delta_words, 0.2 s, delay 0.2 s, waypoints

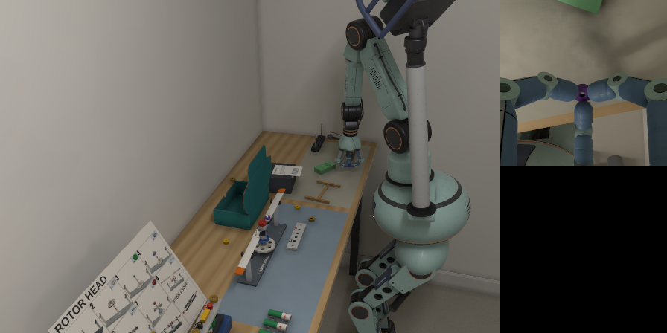R 362 1005 1784, 0 100 0, 91 0 41, 12, tips 0 -15 132, 11 6 132, -13 7 132. Base. Camera 1040, -3 48 88, 100 6 0

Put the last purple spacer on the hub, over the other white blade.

R left 56 up 61 near 49 ccw 34 close 12t500504498i496498497m504497497 B500500500
